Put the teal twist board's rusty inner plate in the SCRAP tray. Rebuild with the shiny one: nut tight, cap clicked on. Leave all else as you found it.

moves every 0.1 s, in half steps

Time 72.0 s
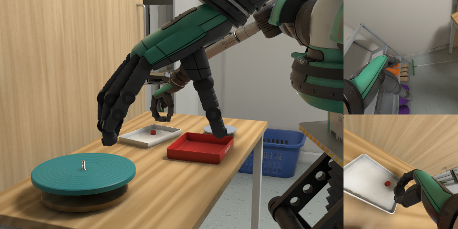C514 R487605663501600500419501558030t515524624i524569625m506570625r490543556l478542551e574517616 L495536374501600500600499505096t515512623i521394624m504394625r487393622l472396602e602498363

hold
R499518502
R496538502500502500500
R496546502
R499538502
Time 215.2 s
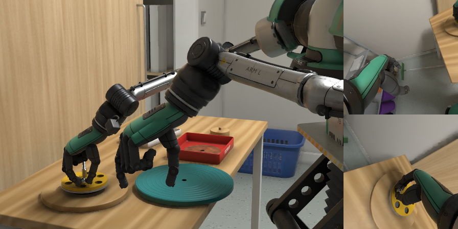C514 R441607519500599510400500493011t515533624i524558625m507560625r490543557l478541552e524546578 L486573430501600500600499505041t515491624i515415626m506456574r490460566l479461560e560528361

R500504500t500502500i500499500m500499500
R501504498t500499500i500501500m500501500
Ri500502500m501502500
Rt500499500i500503500m500502500
Rt500498500i500504501m500503500
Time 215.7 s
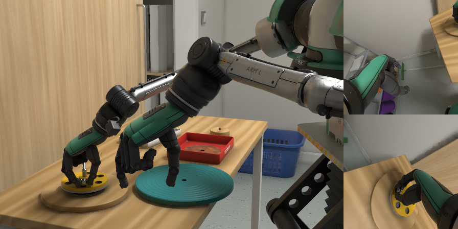C514 R441607519499599510400500493014t515531624i523558625m507562626r490543557l478541552e524546577 L486573430501600500600499505041t515491624i515415626m506456574r490460566l479461560e560528361

Rt500497500i500506501m500503500
Rt500498500i500507501m500503500
Ri501508501
hold
Ri501506501
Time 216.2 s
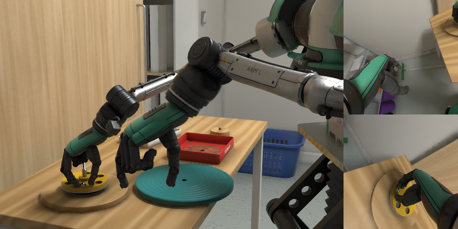C514 R441607519499599510400500493021t515528624i523563625m507565626r490543557l478541552e524546577 L486573430501600500600499505041t515491624i515415626m506456574r490460566l479461560e560528361

hold
hold
hold
R499480502501502498500t500499500i501507501m500502500r500500501l500500501
R500454506500506500500i501508501r500499502
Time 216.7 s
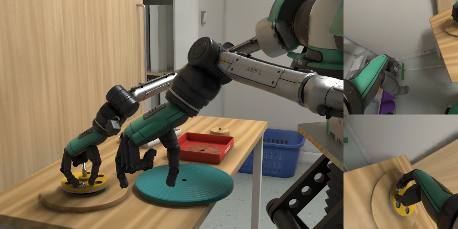C514 R441606519500599510400500493023t515528624i524567626m507566626r490543557l478541552e524546578 L486573430501600500600499505041t515491624i515415626m506456574r490460566l479461560e560528361

R503420524499512502500i500503500r500498506l501498505
R512408552497516500500t500499500i500498500l501498505e514460543
R522428586498516499500r500500504l500500503e534460562
R529464615498516499500i500498500r500500502l500500502e553466573
R534492630498516499500r500500502l500500502
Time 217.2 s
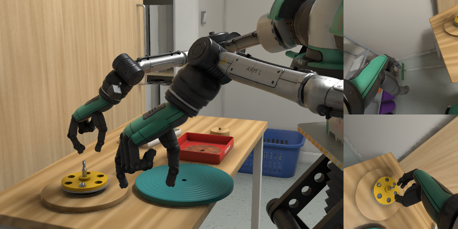C514 R445590535500600509400499505026t515527624i524568626m507567626r490541563l478540557e530538590 L486573430501600500600499505041t515491624i515415626m506456574r490460566l479461560e560528361

R534498633497518500500r500500502
R533498632497518500500r500500502
R534498630497516500500l501500501
R534498630498516499500r500499501
R534500630498516499500
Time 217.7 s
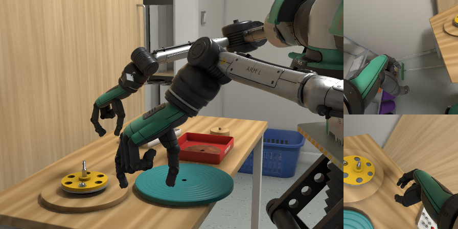C514 R453589568501600506402499520026t515527624i524568626m507567626r490541566l479539559e549530605 L486573430501600500600499505041t515491624i515415626m506456574r490460566l479461560e560528361

R533500632497516500500
R533500632497516500500
R536498632497518500500
R534498630499518502500
R534498630499516502500
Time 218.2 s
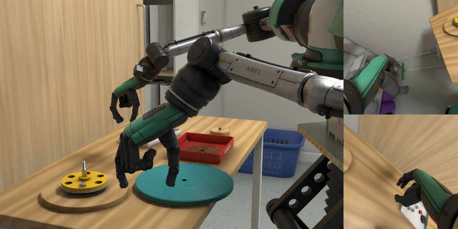C514 R461589602501600504406499534026t515527624i524568626m507567626r490540566l479539560e565520612 L486573430501600500600499505041t515491624i515415626m506456574r490460566l479461560e560528361

R534500630498516499500
R534498630498516499500
R534500630497518500500
R534506630499518502500
R532520624499516502500
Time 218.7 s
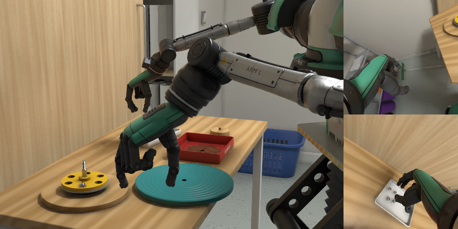C514 R469590635501600502412500548026t515527624i524568626m507567626r490540566l479539560e571515613 L486573430501600500600499505041t515491624i515415626m506456574r490460566l479461560e560528361

R527556596499516502500
R518588562499516502500
R508590528500512500500
R502566510500508500500
R500538500500506500500
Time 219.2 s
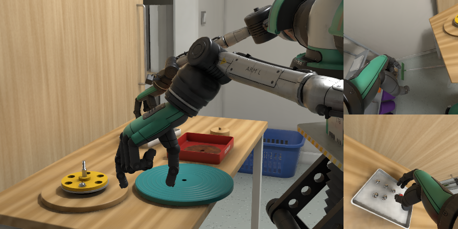C514 R473607650500600500418500557026t515527624i524568626m507567626r490540566l479539560e566522612 L486573431501600500600499505041t515491624i515415626m506456574r490460566l479461560e560528361

R501520498
R500508497
hold
hold
hold
R496514502
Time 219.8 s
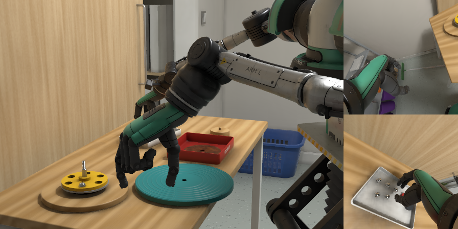C514 R473609650500600500419500559026t515527624i524568626m507567626r490540566l479539560e565524611 L486573430501600500600499505041t515491624i515415626m506456574r490460566l479461560e560528361

R493526505
R495534503e480516493
R497528503t500503500i500496500m500497500
R499518502t500505500i500494500m500494500
R502512501i500493500
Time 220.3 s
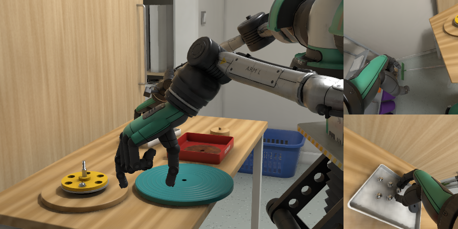C514 R472616651500600500419501559020t515529624i524564626m507564626r490540566l479539560e561527610 L486573431501600500600499505041t515491624i515415626m506456574r490460566l479461560e560528361

Rt500504500i500493500m500494500
Rt500504500i499494500m500494500
Rt500502500
Rt501504499i499497499m499498499r500500499
Rt501509497i499496498m499497498r500500497l500500498
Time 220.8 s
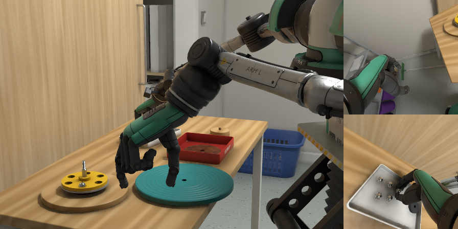C514 R472616651500600500419500559012t515531625i524559626m507559626r490540566l479539560e561527610 L486573430501600500600499505041t515491624i515415626m506456574r490460566l479461560e560528361

Rt501513496i499494497m499496497
R501500498t501511497r500500497l501500497
R501480498501496498500i499493498m500495498r500500497
R500452500501494498500t501509498i499494499m500496499r500500497l501500498
R498410499500490500500r500500497l500500498
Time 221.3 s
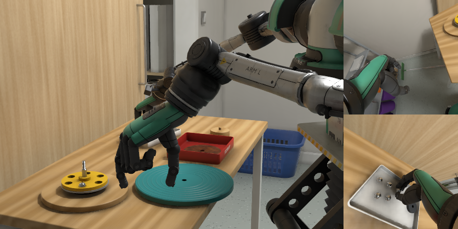C514 R472612651501600501418500557011t515533624i524559626m506558625r490540561l479540556e563525611 L486573431501600500600499505041t515491624i515415626m506456574r490460566l479461560e560528361

R496386489500486500500t500508498r500500497l500500498
R487388460500484500500i499495498l500500498
R474412426501484498500r500501498l500501498
R462450395501482498500m500497498
R458480379501482498500
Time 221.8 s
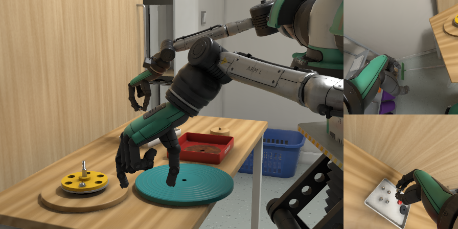C514 R468589638501600502411500545011t514533624i524558626m506559625r490540558l479541553e569517613 L486573430501600500600499505041t515491624i515415626m506456574r490460566l479461560e560528361

R458498373500484500500r500502499l500501499
R456500372500484500500
R456500372500484500500
R458500373501482498500
R458500373501482498500
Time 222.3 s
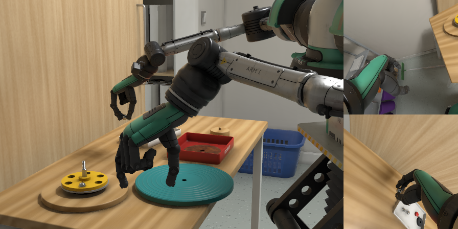C514 R457589605501600504405500532011t514533624i524558626m506559625r490542557l478541552e562522611 L486573430501600500600499505041t515491624i515415626m506456574r490460566l479461560e560528361

R459500372500482500500e447528482
R457500370502484501500e440528475
R458500373502484501500
R458500373501484498500
R458500373501484498500
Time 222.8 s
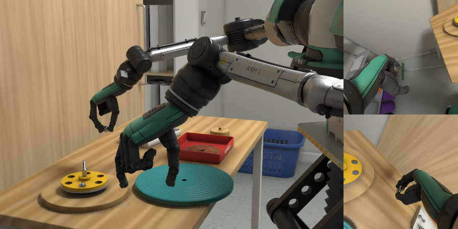C514 R447590573501600505402500518011t514533624i524558626m506559625r490542557l478541552e547530604 L486573430501600500600499505041t515491624i515415626m506456574r490460566l479461560e560528361

R458500373502482501500
R458500373502482501500e431526445
R458498373502484501500e428520437
R459502372503484500500e429516430
R461518378503484500500
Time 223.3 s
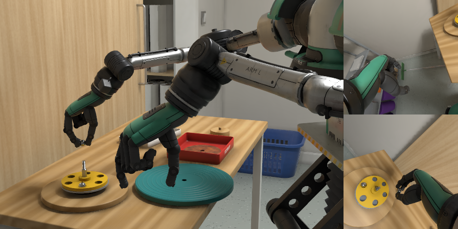C514 R436590540500600507400500503011t514533624i524558626m506559625r490542557l478541552e528537588 L486573431501600500600499505041t515491624i515415626m506456574r490460566l479461560e560528361

R465532390500484500500
R478544427500486500500
R491546467
R500536494500496503500
R500520503
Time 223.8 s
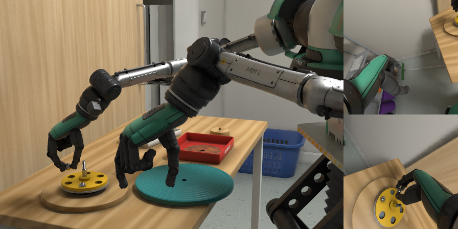C514 R431599524500600508400501493011t514533624i524558626m506559625r490542557l478541552e521542576 L486573430501600500600499505041t515491624i515415626m506456574r490460566l479461560e560528361

R500506503500498500500
hold
R500500500500500500500
hold
hold
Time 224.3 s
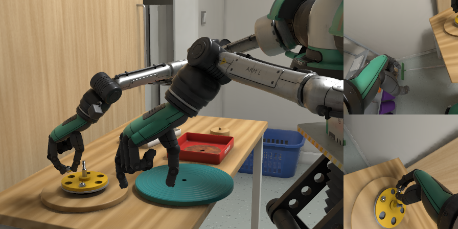C514 R431600524500600508400500493011t514533624i524558626m506559625r490542557l478541552e521543576 L486573430501600500600499505041t515491624i515415626m506456574r490460566l479461560e560528361

hold
Rt502508498m500497500
R501502498
R501514498
R501526498
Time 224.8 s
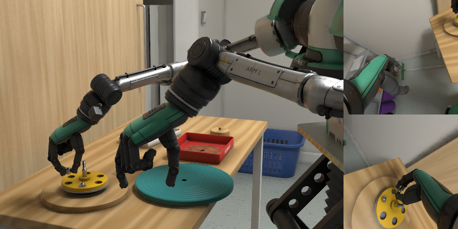C514 R431602524500600508400500493011t515533624i524558626m506559626r490542557l478541552e521543576 L486573430501600500600499505041t515491624i515415626m506456574r490460566l479461560e560528361

R502532501
R502528501
R502518501
R500510500t501506498i499496499m500498499
R500506500t500502500i500499500m500499500
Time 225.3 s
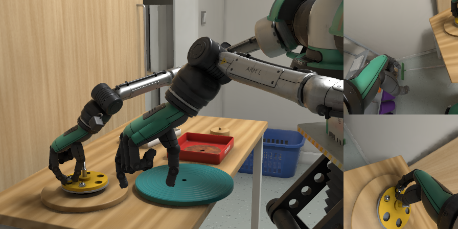C514 R431607524500600508400500493011t514532625i524558626m506559626r490542557l478541552e522545575 L486573430501600500600499505041t515491624i515415626m506456574r490460566l479461560e560528361

Rt500499500i500501500m500501500
Ri500502500m500502500
Rt500499500i500503500m500503500
Rt501499500i500504501m500503500
Rt501495500i500509501m500507500r500499501l500499501
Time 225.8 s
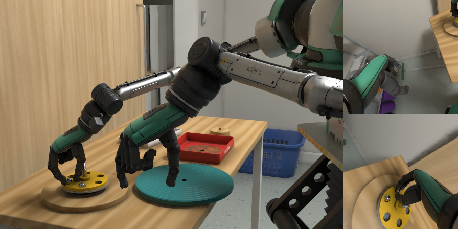C514 R431607524499600508400500493016t514530625i524559625m506562626r490542557l478541552e522545575 L486573430501600500600499505041t515491624i515415626m506456574r490460566l479461560e560528361

Rt501495499i500510500m500505499r500499502l501498503
Rt501495499i500510500r500499506l501498503
Ri500503500l500499505
Rt500496500m500501500
R500488500500502500500r500500502l500500503
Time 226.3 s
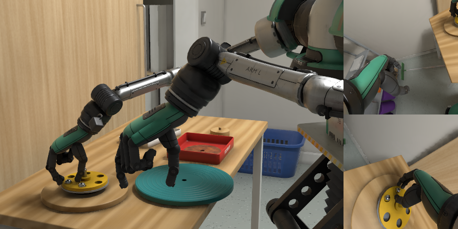C514 R431608524500600508400500493027t515525623i524568625m506567625r490541563l478539558e522545575 L486573430501600500600499505041t515491624i515415626m506456574r490460566l479461560e560528361

R500466500500504500500t500500501m501500500r500499503l501500502
R506432515499510502500t501508499i500497499m500497499r500500501l501500500e502472523
R515406538499514502500t501515497i499494498m500494498r499500497l500500498e511460543
R528414573497518500500t500501500i500499500m499500500r499500501l500500501e530462564
R542450606498518499500t499494502i500503501m500504501r500500502e551472576
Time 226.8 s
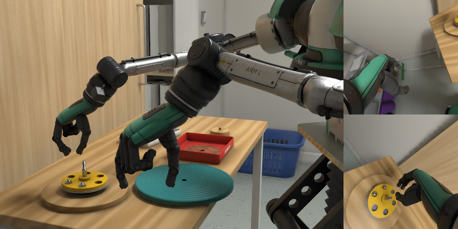C514 R435591534500600506400499504018t516532623i523565625m506564624r490540565l479539559e524539583 L486574430501600500600499505041t515491624i515415626m506456574r490460566l479461560e560528361

R551484626498518499500e568476581
R553496630498518499500t500497501r500500501
R553498630498518499500
R553500630498518499500
R553498630497518500500
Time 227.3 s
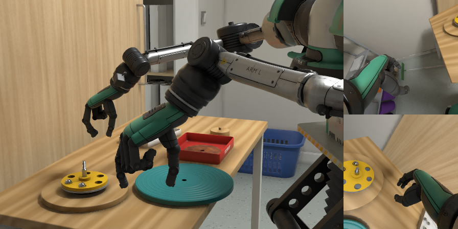C514 R448590567500600505402499519026t515526625i523567625m506568625r490540566l479539560e543532602 L486573430501600500600499505041t515491624i515415626m506456574r490460566l479461560e560528361

R554498629497518500500
R554498629498518499500
R554500629498518499500
R551500629500518500500
R551498629499520502500
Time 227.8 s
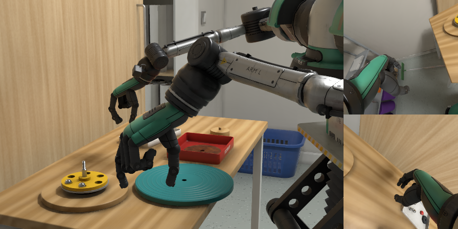C514 R461589600500600504406499535026t515526625i523567625m506568625r490540566l479539560e562522611 L486573430501600500600499505041t515491624i515415626m506456574r490460566l479461560e560528361

R552498627497520500500
R554498629497518500500
R554502629498518499500
R552508627500518500500
R545538608500518500500
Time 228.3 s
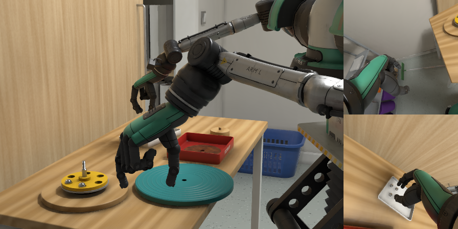C514 R474591632501600502413500550026t515526625i523567625m506568625r490540566l479539560e574513613 L486573430501600500600499505041t515491624i515415626m506456574r490460566l479461560e560528361

R532578580499518502500
R518594544497516500500
R507578516500510500500
R502548501502506501500
R501526498502504501500
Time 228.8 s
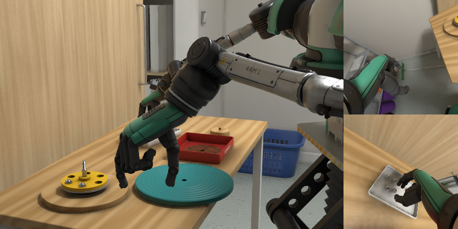C514 R477608641500600500419500558026t515526625i523568625m506568625r490540566l479539560e570518613 L486573431501600500600499505041t515491624i515415626m506456574r490460566l479461560e560528361

R501512498500502500500
hold
hold
hold
R497500500500514500500
R493502502500530500500
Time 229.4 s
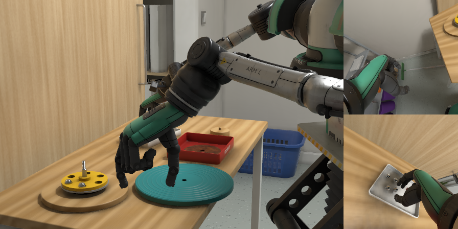C514 R477609641500600500421500561026t515526625i523568625m506568625r490540566l479539560e569519612 L486573430501600500600499505041t515491624i515415626m506456574r490460566l479461560e560528361

R492502504502538501500
R492504504503536500500
R496514502503522500500
R499526502
R502530501
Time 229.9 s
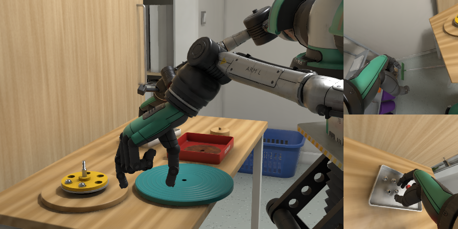C514 R476612642500600501437500578026t515526625i523568625m506568625r490540566l479539560e566523612 L486573430501600500600499505041t515491624i515415626m506456574r490460566l479461560e560528361

R501524498t500504500i500498500m500498500
R501516498t500506500i500495500m500496500
R501510498t500506500m500495500
R500504500t500505500i500495500m500495500
Rt500505500i500495500m500495500
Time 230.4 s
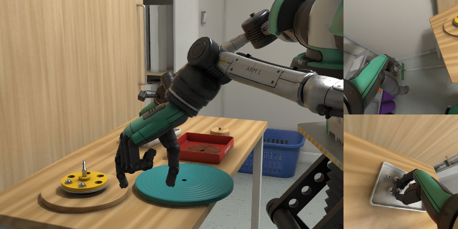C514 R476616641500600501437500578015t515532625i523562625m506562625r490540566l479539560e564525611 L486573430501600500600499505041t515491624i515415626m506456574r490460566l479461560e560528361

Rt500505500i500495500m500495500
Rt500503499i500499500m500499500
Rt500508498i500498499m500498499r500500499l500500499
Rt501512496i499496498m500496498r500500497l500500497
R500496500t501512496i499495498m500495497l501500497
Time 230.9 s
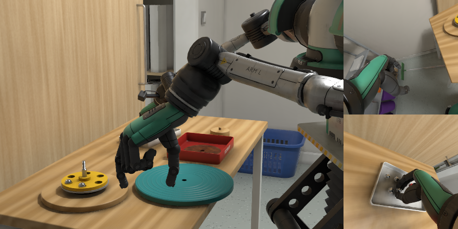C514 R476616641500600501437500578011t515534625i524560625m506561626r490540565l479539558e564525611 L486573430501600500600499505041t515491624i515415626m506456574r490460566l479461560e560528361

R500478500500496500500t501510497r500500497l501501497
R500450500500492500500t500508497i499496499m500496498r500500497l501501497
R498412499500484500500
R496386489500478500500r500500497l500500498
R488390458501476498500t501507498l500500498
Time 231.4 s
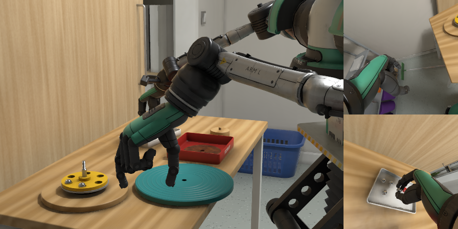C514 R476601641500600501429499571011t515535624i523560625m506561625r490540560l479540554e570517613 L486573431501600500600499505041t515491624i515415626m506456574r490460566l479461560e560528361

R482414422501474498500r500501497l500500498
R474452392501474498500i500497499m500497499l500501498
R469482378501474498500
R467500368498474499500r500502499
R469500369498476499500
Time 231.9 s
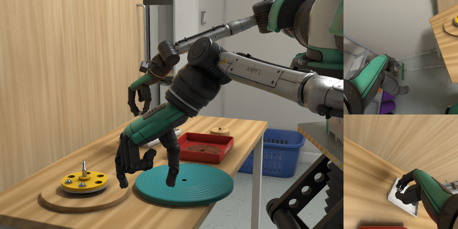C514 R470589615501600503415499553011t515535624i524560625m506561625r490542557l478541552e571515613 L486573430501600500600499505041t515491624i515415626m506456574r490460566l479461560e560528361

R470500368501476498500
R470498368501476498500
R470500368500474500500e448532488
R469500369500474500500
R467498371500474500500
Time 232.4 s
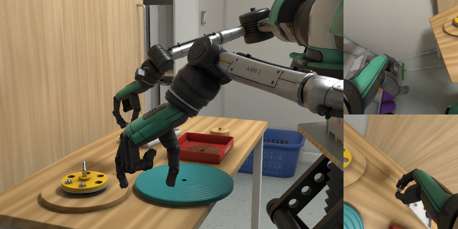C514 R462589581500600505406499534011t515535624i524560625m506561625r490543557l478541552e559523610 L486574430501600500600499505041t515491624i515415626m506456574r490460566l479461560e560528361

R472502369501476498500
R470500371501476498500
R470500368501474498500
R469500369500474500500
R470502371502476501500e427532444
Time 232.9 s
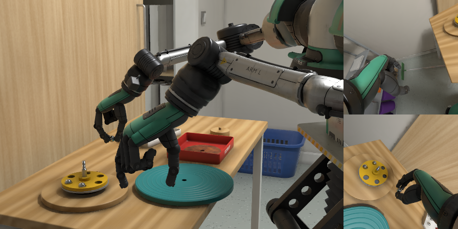C514 R455590548501600506401500512011t516535624i524560625m506561625r490543557l478541552e542534600 L486573430501600500600499505041t515491624i515415626m506456574r490460566l479461560e560528361

R472516375502476501500e431530439
R476534389503476500500e439528439
R486546426500480500500e466528456
R494544466500486500500
R500534494
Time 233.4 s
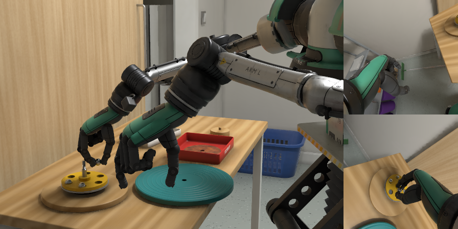C514 R450598525500600508400501494011t516535624i524560625m506561625r490543557l478541552e530541588 L486573430501600500600499505041t515491624i515415626m506456574r490460566l479461560e560528361

R502520501
R502508501499498502500
hold
R500500500500500500500
hold
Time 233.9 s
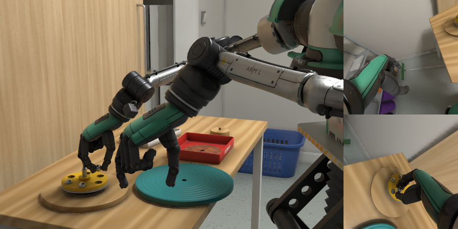C514 R450600525500600508400500492011t516535624i524560625m506561625r490543557l478541552e530542588 L486573430501600500600499505041t515491624i515415626m506456574r490460566l479461560e560528361

hold
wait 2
R500514500
R500528500
R500534500
R500526500
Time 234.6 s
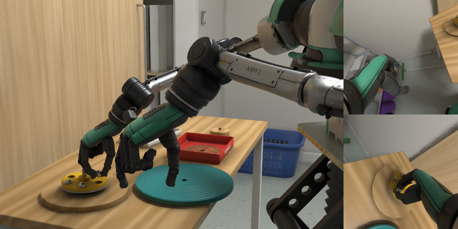C514 R450605525500600508400500493011t516535624i524560625m506561625r490543557l478541552e530544587 L486573430501600500600499505041t515491624i515415626m506456574r490460566l479461560e560528361

R500518500
R500510500t501505499
R500506500t500502500i500499500m500499500
Rt500499500i500501500m500501500
Ri500502500m500502500
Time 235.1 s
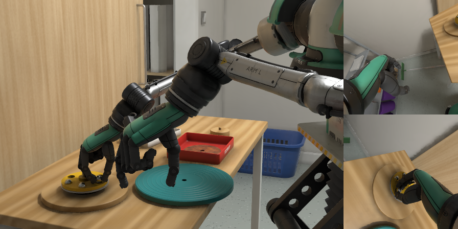C514 R450607525499600508400500493013t515533625i524560625m507562625r490543557l478541552e531545586 L486573430501600500600499505041t515491624i515415626m506456574r490460566l479461560e560528361

R502504501t500499499i500503500m500502500
Rt500498500i500504501m500503500
Rt500496500i500506501m500504500
Rt500497500i500507501m500502500
Ri501507501
